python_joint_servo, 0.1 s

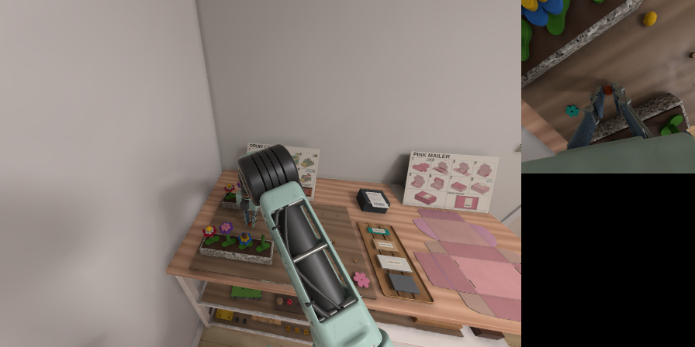R joints -44 52 -15 80 16 50 34, 519 330 54, 0 0 -100, -18 -98 0, 19. Torso joints 386. Base. Camera 6 156 719, 79 19 -58, 24 -97 0
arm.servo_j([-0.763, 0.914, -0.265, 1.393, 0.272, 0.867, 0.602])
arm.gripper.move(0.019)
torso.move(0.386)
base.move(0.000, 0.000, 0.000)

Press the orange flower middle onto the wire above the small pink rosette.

arm.servo_j([-0.791, 0.834, -0.278, 1.418, 0.253, 0.922, 0.627])
arm.gripper.move(0.012)
